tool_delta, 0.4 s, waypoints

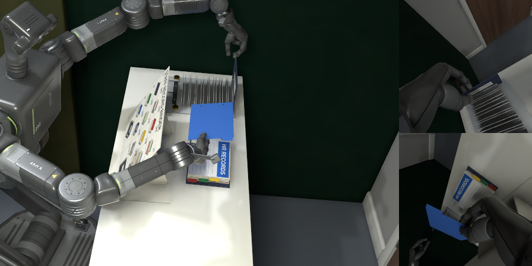R 115 1161 1228, 26 -3 97, 18 98 -1, 0, tips 14 38 124, 23 50 125, 5 51 125, -10 43 56, -22 42 51. L 225 1141 1693, -14 99 -3, -99 -14 0, 9, tips 15 -35 125, 24 -58 125, 6 -59 125, -10 -40 66, -22 -40 59. Base. Camera 1383, 6 68 73, 100 -9 0

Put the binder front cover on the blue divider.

R492594509492501512500t501517494i498491497m500494497r500500500l500500500 L478459560516489503501t500500500i500500500r500500500l501500500 B500500500
